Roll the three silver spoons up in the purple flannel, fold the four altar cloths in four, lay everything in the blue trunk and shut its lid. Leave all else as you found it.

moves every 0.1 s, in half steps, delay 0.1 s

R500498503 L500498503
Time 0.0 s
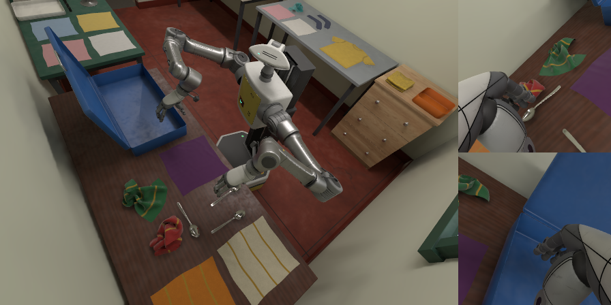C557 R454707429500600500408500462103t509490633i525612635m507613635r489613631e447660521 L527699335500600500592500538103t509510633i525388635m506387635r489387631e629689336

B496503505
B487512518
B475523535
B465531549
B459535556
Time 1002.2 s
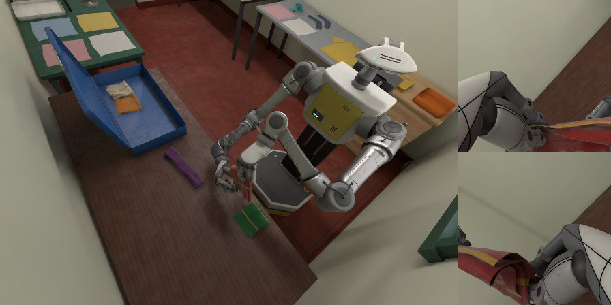C557 R534705336572487432432500427000t517541634i525556635m507556635r489544568e567731458 L537675335503593463577521560000t517460635i526446636m508445636r489453560e618664315

R502508501502500501500t500499500r500500501 Lt503478492
R503508500 Lt503478492
R503508500503500502500 Lt503478492
R503508500 Lt503478492
R500506500500500503500t500501500 Lt503478492
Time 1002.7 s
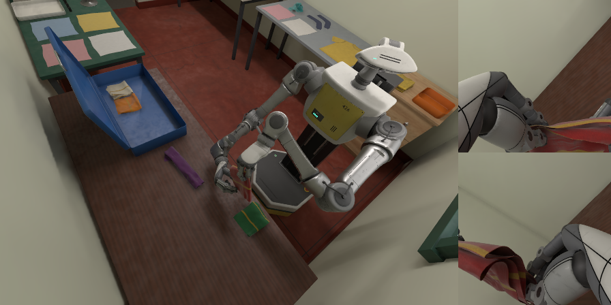C557 R534708336573489432432500427000t517540634i525556635m507556635r489544569e567731458 L537675335503593463577521560000t517460635i526446636m508445636r489453560e618664315

R500508500500500503500 Lt503478492
R502506501503500502500r500500499 Lt503478492
R504504501 Lt503478492
Lt503478492
Lt503478492
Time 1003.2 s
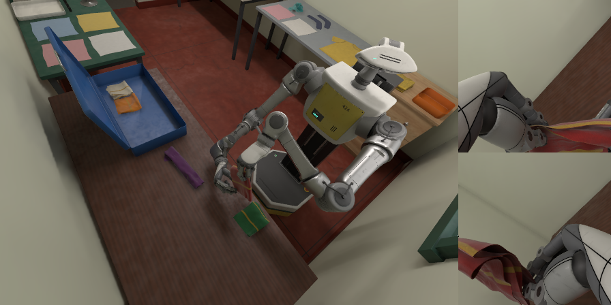C557 R534710336573491432432500427000t517541634i525556635m507556635r489544568e567731458 L537675335503593463577521560000t517460635i526446636m508445636r489453560e618664315

Rt500499500r500500501 Lt503478492
Lt503478492
Lt503478492
R502498501r500500501 Lt503478492
Rt500501500 Lt503478492
Lt503478492
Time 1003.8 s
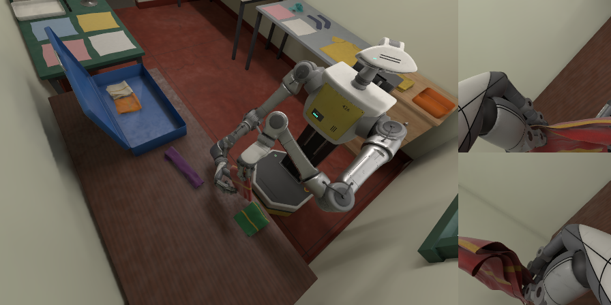C557 R534710336573491432432500427000t517540634i525556635m507556635r489544569e567731458 L537675335503593463577521560000t517460635i526446636m508445636r489453560e618664315

Rr500500499 Lt503478492
Lt503478492
Lt503478492
R503500500 Lt503478492
R502506501t500499500 Lt503478492
R502510501r500500501 Lt503478492
R502512501 Lt503478492
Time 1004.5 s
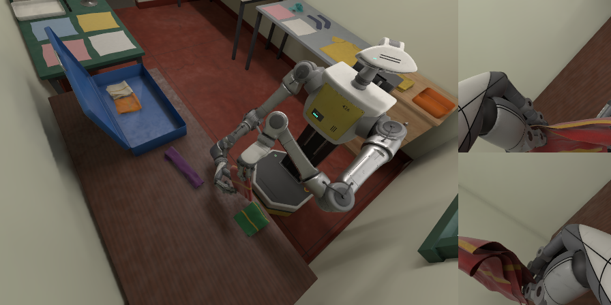C557 R534711336573491432432500427000t517540634i525556635m507556635r489544568e568732458 L537675335503593463577521560000t517460635i526446636m508445636r489453560e618664315

R503512500500500503500 Lt503478492
R503512500t500501500 Lt503478492
R501510498502500501500 Lt503478492
R500508500503500502500r500500499 Lt503478492
R502508501 Lt503478492
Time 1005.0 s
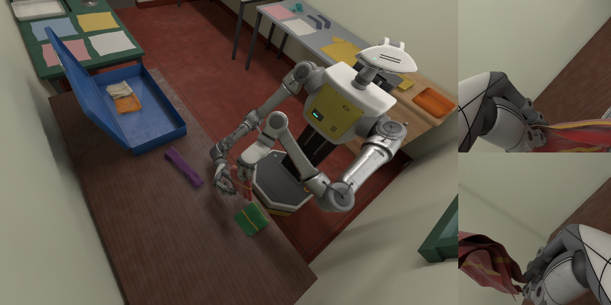C557 R534715335573492432432500427000t517541634i525556635m507556635r489544569e568732458 L537675335503593463577521560000t517460635i526446636m508445636r489453560e618664315

R502508501 Lt503478492
R501506498500500503500t500500501i501503501m500504500r500500503 Lt503478492
R501506498502500504500 Lt503478492
Rm500503500 Lt503478492
R502500501i500501500 Lt503478492
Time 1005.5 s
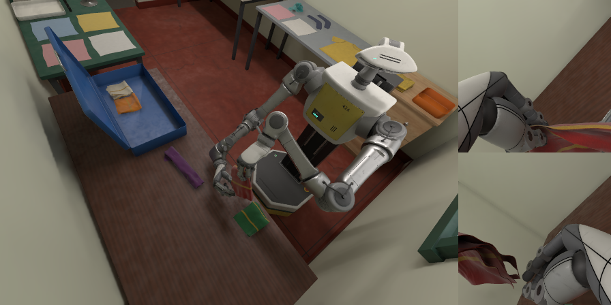C557 R534717335573495432432499427002t517541634i526559636m507560635r489543571e568732458 L537675335503593463577521560000t517460635i526446636m508445636r489453560e618664315

Lt503478492
Lt503478492
Lt503478492
Lt503478492
Lt503478492
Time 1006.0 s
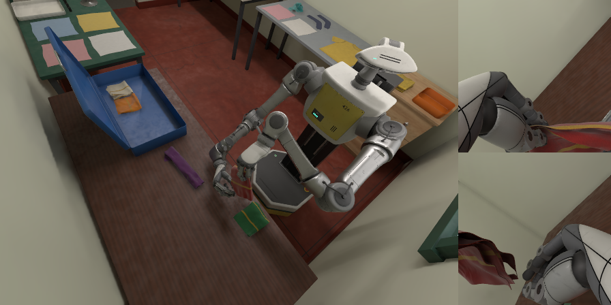C557 R533717335573495432432499427003t517541635i526559636m507560635r489544571e568732458 L537675335503593463577521560000t517460635i526446636m508445636r489453560e618664315

Lt503478492
Lt503478492
R502498501t500499500i500502500m500501500 Lt503478492
R495502506502498501500t499496500i500505500m500505500 Lt503478492
R487504510503498502500t500499500i500501500m500501500 Lt503478492
R482504514503496502500t499497500i500503500m500503500 Lt503478492
R482502514503496502500t500499500i500501500m500501500 Lt503478492
R480500515503496505500t499495500i500505500m500505500 Lt503478492
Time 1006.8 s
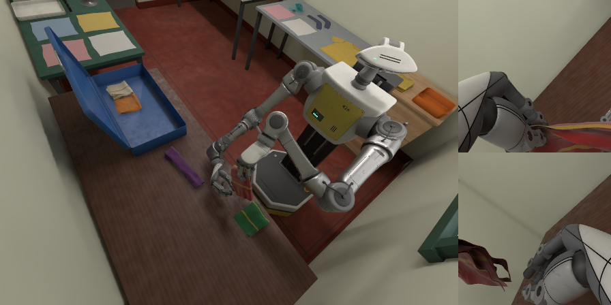C557 R530719338575498433433500425010t516537635i526563636m507564635r489544571e565730459 L537675335503593463577521560000t517460635i526446636m508445636r489453560e618664315

R482498516503496505500t500499500i500501500m500501500 Lt503478492
R481498518503498505500t500498500i500503500m500502500 Lt503478492
R482498519505498504500i500501500 Lt503478492
R484496520505496504500t500497500i500503500m500503500 Lt503478492
R484494523505496507500t500499500i500501500m500501500 Lt503478492
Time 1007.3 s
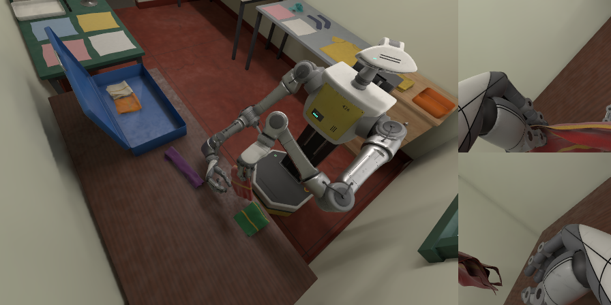C557 R524719343576503436436500424016t516534635i526567636m507567635r489544571e560727461 L537675335503593463577521560000t517460635i526446636m508445636r489453560e618664315

R484488523505496507500t499496500i500503500m500504500 Lt503478492
R483484525505496507500t500499500i500501500m500501500 Lt503478492
R483480525503496505500t499496500i500504500m500504500 Lt503478492
R482476526505498507500t500499500i500501500m500501500 Lt503478492
R482470526505498507500t499496500i500504500m500504500 Lt503478492
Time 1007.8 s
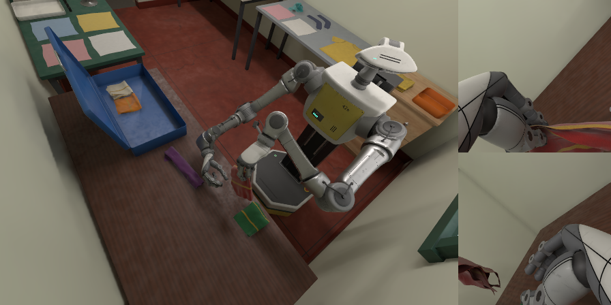C557 R519715349578510438438500422024t515530635i526571636m507571635r489544571e555723465 L537675335503593463577521560000t517460635i526446636m508445636r489453560e618664315

R481466528505496507500t500499500i500501500m499500500 Lt503478492
R481462528505496507500t499496500i500504500m500503500 Lt503478492
R479460530507496508500t500499500i500501500m500501500 Lt503478492
R481458531505496509500t499496500i500504500m500504500 Lt503478492
R482460529504496508500t499494500i500506500m500506500 Lt503478492
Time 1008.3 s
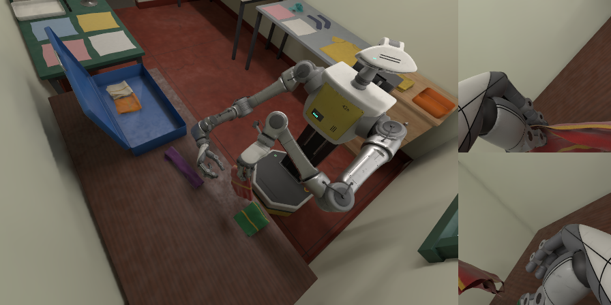C557 R514706357579518441440500420031t515527635i526574636m507574635r489544572e548717470 L537675335503593463577521560000t517460635i526446636m508445636r489453560e618664315

R491472518503498505500t499491499i500509500m500509500 Lt503478492
R498488506t498490499i500509500m500510500 Lt503478492
Lt503478492
Ri500503500 Lt503478492
Rt500499500 Lt503478492
